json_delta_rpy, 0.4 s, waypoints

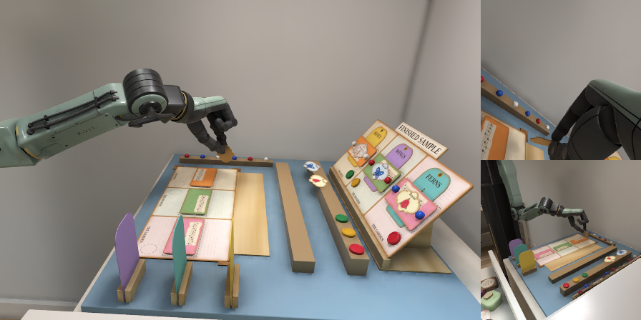R 643 50 116, 54 6 -84, 57 71 42, 0, tips 20 39 147, 23 58 148, 8 52 82, -13 49 73. Camera 440 -684 378, 30 88 -37, 95 -31 4

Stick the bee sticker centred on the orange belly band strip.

{"arm": {"position": {"x": -36.1, "y": 56.8, "z": -4.6}, "rotation": {"roll": -8.6, "pitch": -2.5, "yaw": 6.9}, "thumb": {"thumb_x": 0.1, "thumb_y": -0.7, "thumb_z": 0.4}, "index": {"index_x": 0.1, "index_y": 0.5, "index_z": 0.4}, "middle": {"middle_x": 0.0, "middle_y": 1.3, "middle_z": -1.4}, "ring": {"ring_x": 0.0, "ring_y": 1.6, "ring_z": -1.9}}}
